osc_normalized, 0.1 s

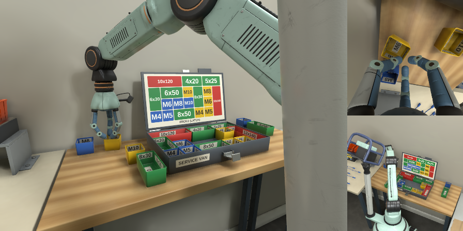R 479 325 66, -1 -1 -100, -97 25 1, 16, tips 0 -16 147, 14 8 147, -14 8 146. Base. Camera -134 351 268, 89 -40 -23, -41 -91 0

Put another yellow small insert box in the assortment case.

[0.000, 0.000, 0.000, 0.000, 0.000, 0.000, 0.77, 0.000, 0.000, 0.000, 0.000, 0.000, 0.000, 0.000, 0.000, 0.000, 0.000, 0.000, 0.000]
